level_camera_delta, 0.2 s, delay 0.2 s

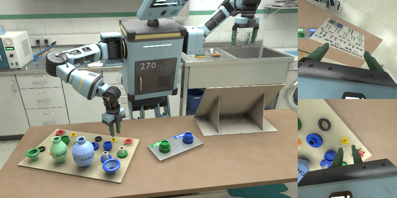R -177 637 934, 0 100 0, 68 0 73, 27. L 487 235 1161, 0 100 0, 95 0 30, 110. Base. Camera 700, 0 43 90, 100 1 0

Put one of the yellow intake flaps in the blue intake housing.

R486509504500500500500 L501500500 B500500500
